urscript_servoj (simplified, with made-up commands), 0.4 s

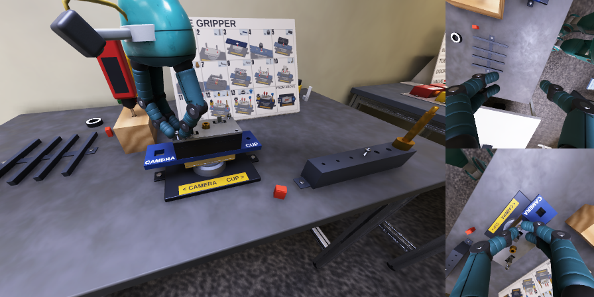R joints 91 20 -71 88 84 -93 26, 398 67 116, 0 -3 -100, 51 86 -3, 6, tips 0 -10 145, 12 10 144, -12 17 146. L joints 125 99 -101 124 -66 89 -106, 332 328 277, 0 0 -100, -88 -47 0, 66, tips 0 42 142, 12 -41 143, -12 -41 142. Torso joints 484. Base. Head 0 38. Camera 195 0 233, 79 0 -61, 0 -100 0
right: servoj([1.5946, 0.3490, -1.2404, 1.5435, 1.4748, -1.6295, 0.4613])
right: rq_move(242)
right: set_thumb([0.000, -0.010, 0.145])
right: set_index([0.012, 0.010, 0.144])
right: set_middle([-0.012, 0.017, 0.146])
left: servoj([2.1751, 1.7319, -1.7678, 2.1608, -1.1483, 1.5468, -1.8539])
left: rq_move(123)
left: set_thumb([0.000, 0.042, 0.142])
left: set_index([0.012, -0.041, 0.143])
left: set_middle([-0.012, -0.041, 0.142])
set_torso([0.484])
set_base([0.000, 0.000, 0.0000])
set_head([-0.0016, 0.6595])

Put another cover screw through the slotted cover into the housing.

right: servoj([1.5959, 0.3494, -1.2390, 1.5440, 1.4763, -1.6309, 0.4614])
right: rq_move(241)
right: set_thumb([0.000, -0.012, 0.145])
right: set_middle([-0.012, 0.018, 0.146])
left: set_thumb([0.000, 0.041, 0.141])
left: set_index([0.012, -0.040, 0.143])
left: set_middle([-0.012, -0.041, 0.143])
set_base([0.000, 0.000, 0.0002])
